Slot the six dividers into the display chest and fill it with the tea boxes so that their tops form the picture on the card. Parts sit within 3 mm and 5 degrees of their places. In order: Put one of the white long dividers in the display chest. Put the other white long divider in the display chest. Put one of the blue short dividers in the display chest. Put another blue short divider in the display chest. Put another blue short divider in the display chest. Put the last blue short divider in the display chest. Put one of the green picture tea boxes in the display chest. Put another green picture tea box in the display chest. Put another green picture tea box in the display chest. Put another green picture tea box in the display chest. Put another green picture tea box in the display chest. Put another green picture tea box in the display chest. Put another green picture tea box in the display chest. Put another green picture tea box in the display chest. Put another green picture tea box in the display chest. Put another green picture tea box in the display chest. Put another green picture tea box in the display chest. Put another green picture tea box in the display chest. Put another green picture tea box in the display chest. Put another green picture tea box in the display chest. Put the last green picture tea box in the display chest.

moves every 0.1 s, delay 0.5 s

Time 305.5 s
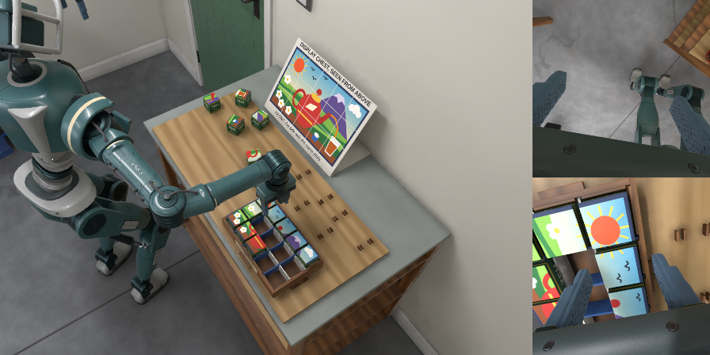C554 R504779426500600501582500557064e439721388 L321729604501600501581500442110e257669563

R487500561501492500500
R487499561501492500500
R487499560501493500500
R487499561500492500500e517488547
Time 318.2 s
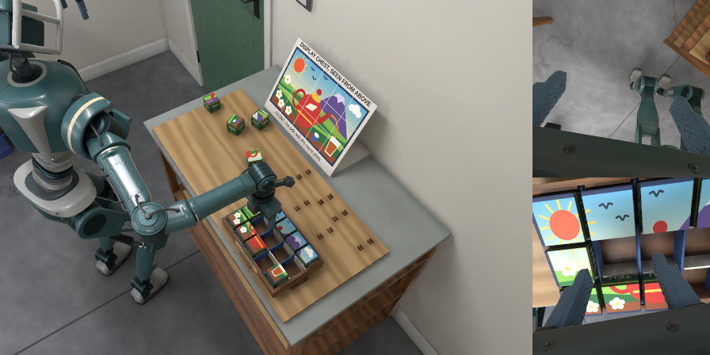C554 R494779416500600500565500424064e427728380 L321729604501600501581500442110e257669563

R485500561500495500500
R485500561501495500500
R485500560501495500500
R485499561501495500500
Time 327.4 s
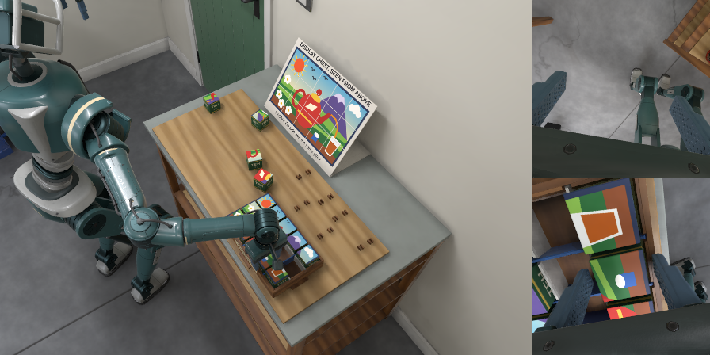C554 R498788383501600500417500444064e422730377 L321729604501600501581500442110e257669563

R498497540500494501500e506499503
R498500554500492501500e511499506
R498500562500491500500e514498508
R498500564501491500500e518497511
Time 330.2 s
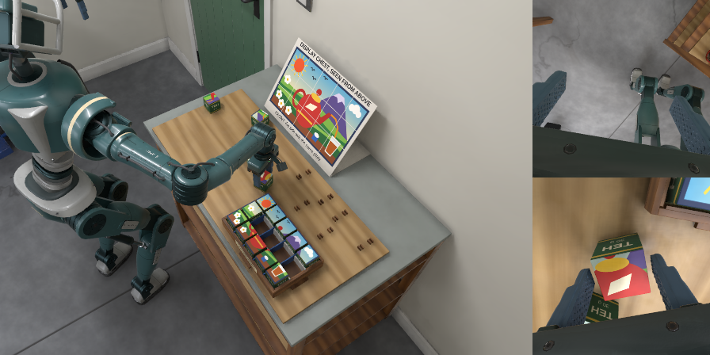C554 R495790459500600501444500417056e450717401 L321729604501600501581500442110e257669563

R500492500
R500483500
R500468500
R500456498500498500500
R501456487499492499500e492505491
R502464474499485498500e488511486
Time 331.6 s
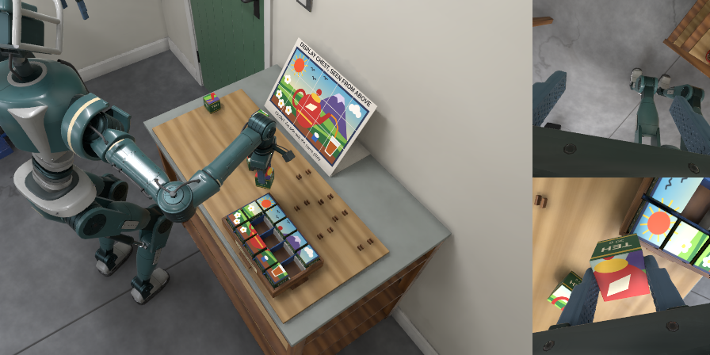C554 R496766442504600500477501403047e441723390 L321729604501600501581500442110e257669563

R503504472497483498500e489502494
R502502486498491499500
R501501495
R500500499
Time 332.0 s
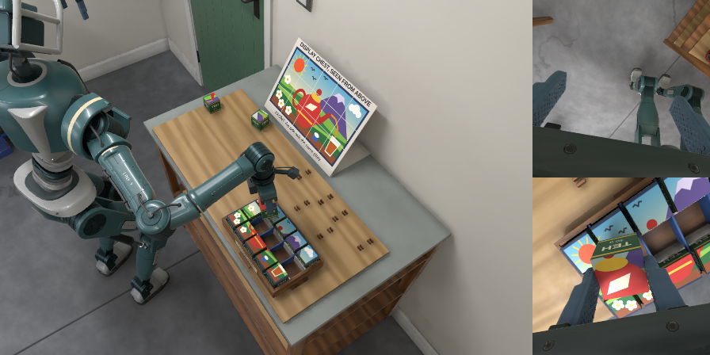C554 R499767416511599498530495405047e429729381 L321729604501600500581500442110e257669563

hold
hold
hold
hold
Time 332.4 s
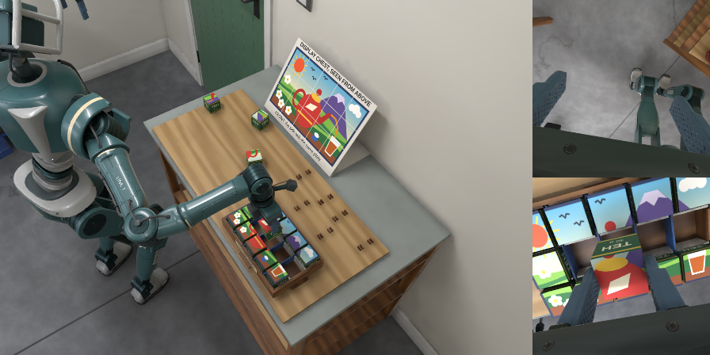C554 R500769403515599497554490417047e423730378 L321729604501600501581500442110e257669563

R500500501
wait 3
R500507500
R500514500
R501517500
R501517500
R501514500
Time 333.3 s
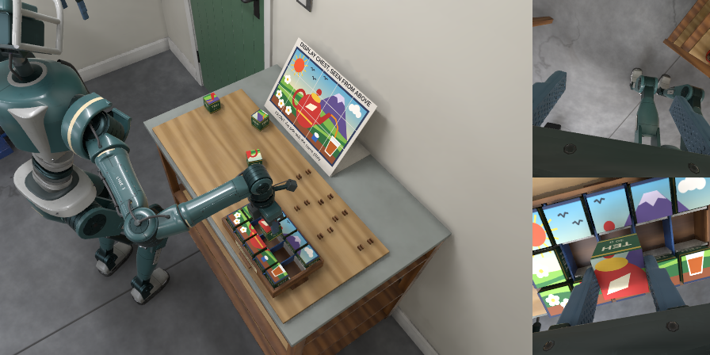C554 R500769403515599497555489417047e423730378 L321729604501600501581500442110e257669563

R500510500e498505500
R497505500
R495502501
R497503501501500501500
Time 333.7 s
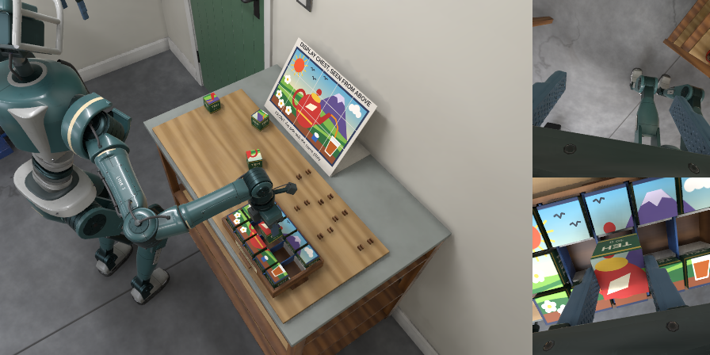C554 R500773403515599497555489417047e423730378 L321729604501600501581500442110e257669563

R500506500501500503500
R503510500501500507500
R505513500502500509500
R504514500502500508500
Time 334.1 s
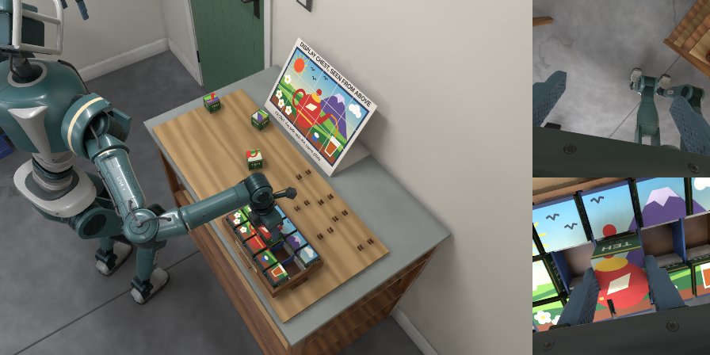C554 R500778403515599497555489417047e422732378 L321729604501600500581500442110e257669563

R503513499501500506500
R502510499501500503500
R501507500
hold
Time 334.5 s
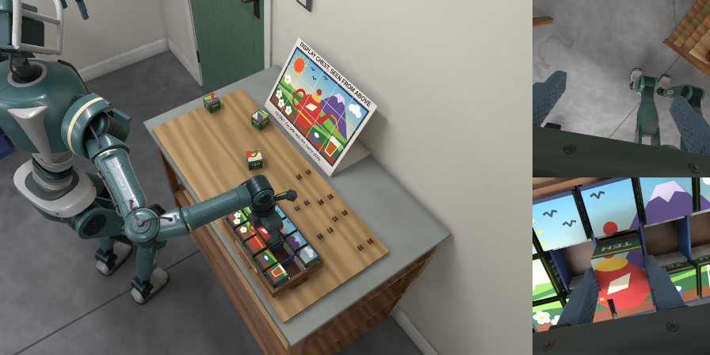C554 R500781403510599498555493417047e424731378 L321729604501600501581500442110e257669563

hold
hold
R500500500
hold
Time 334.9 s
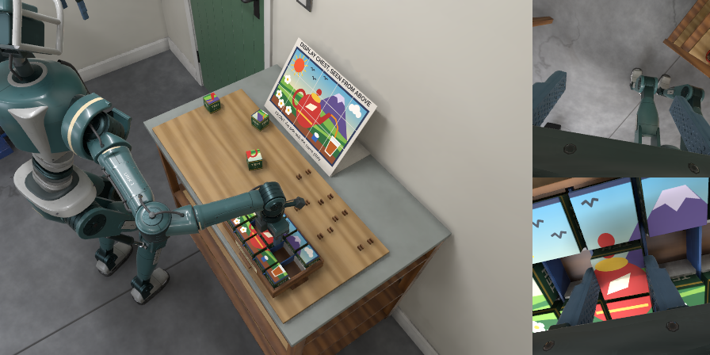C554 R502786402501600500555500417047e429729381 L321729604501600501581500442110e257669563

hold
hold
R500501500500500500517
hold
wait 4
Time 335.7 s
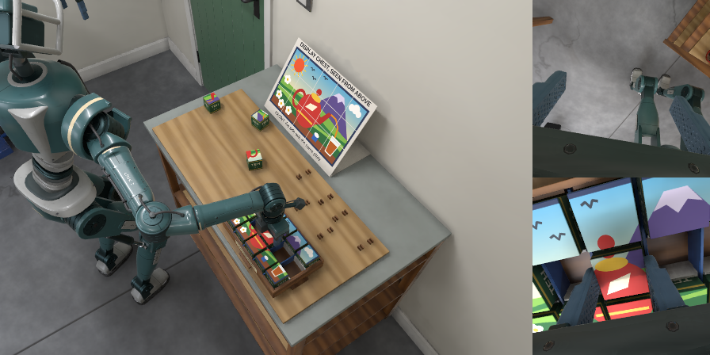C554 R502787402501600501555500417047e429729381 L321729604501600501581500442110e257669563

R500497500
R500490500
R500485500
R500482501
R499483506
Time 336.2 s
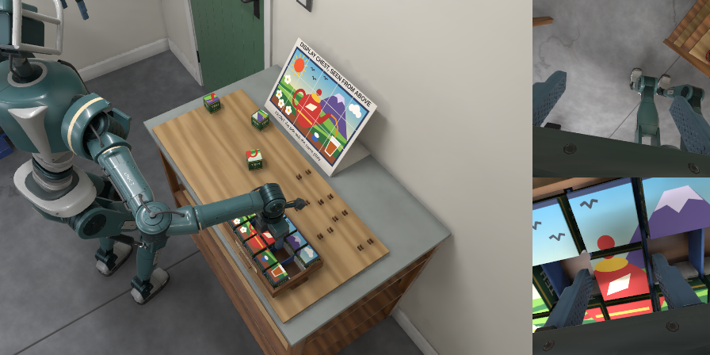C554 R502787402501600501555500417064e429729381 L321729604501600501581500442110e257669563

R498490519500499501500
R498497534500498501500e508500506
R497500549500497500500e514499510
R495500558500497500500e518494513
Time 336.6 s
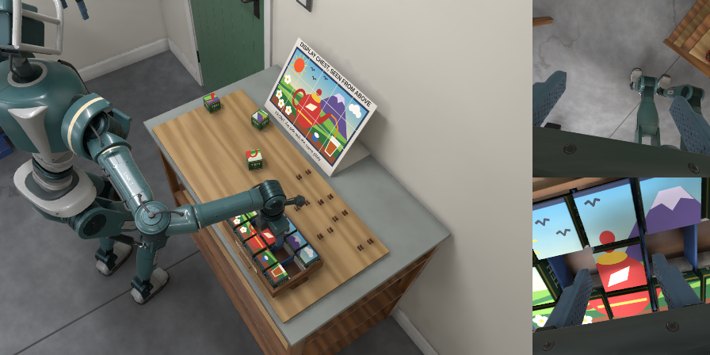C554 R502782402501600501555500417064e429728381 L321729604501600501581500442110e257669563

R494500562500497500500e521491516
R495500562500497500500
R495500562500497500500
R495499561500497500500
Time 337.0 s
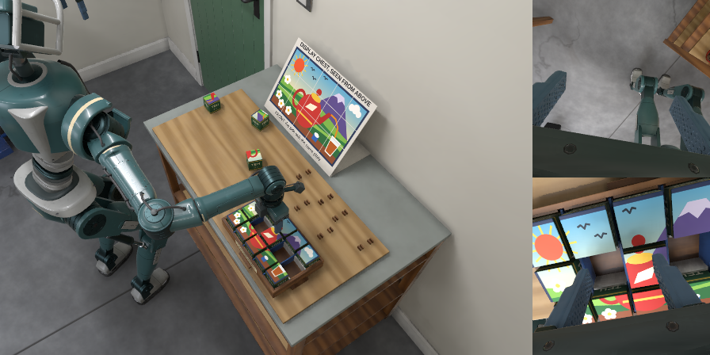C554 R501779413500600501557500418064e431727382 L321729604501600501581500442110e257669563

R495499562501497500500
R495500563501497500500
R495500562500497500500
R495499561500497500500
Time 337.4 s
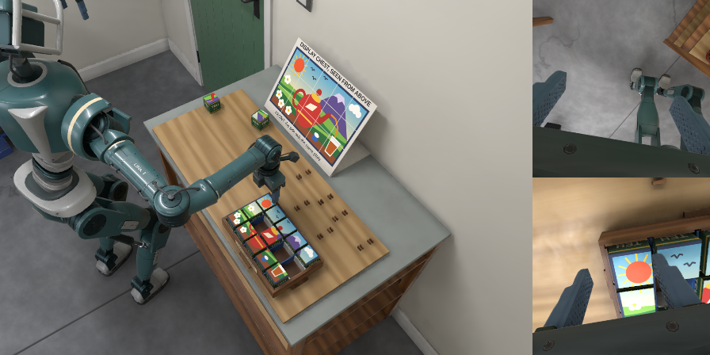C554 R498779440500600500561500421064e440724389 L321729604501600501581500442110e257669563

R495499562501497500500e520482550
R496499562501497500500
R496499562501497500500
R495502562501497500500
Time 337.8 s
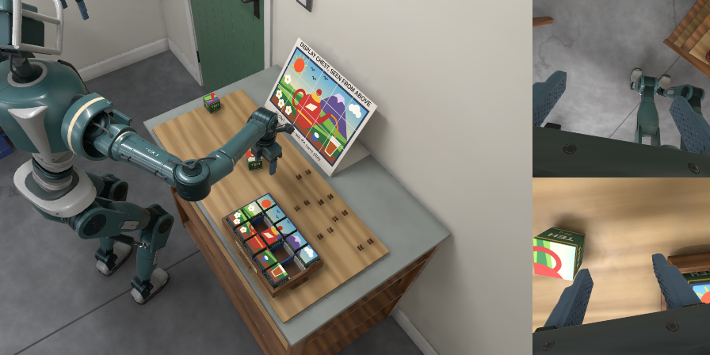C554 R496779467500600500564500423064e452715403 L321729604501600501581500442110e257669563

R496504562500497499500
R496505560500497499500
R496506552501497500500
R497506540501498500500
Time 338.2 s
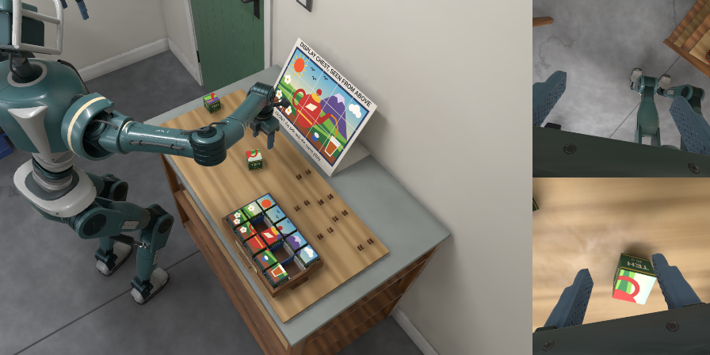C554 R494779494499600500568500426064e461708425 L321729604501600501581500442110e257669563

R498505524
R499502511500499500500
R500500503
R501500500
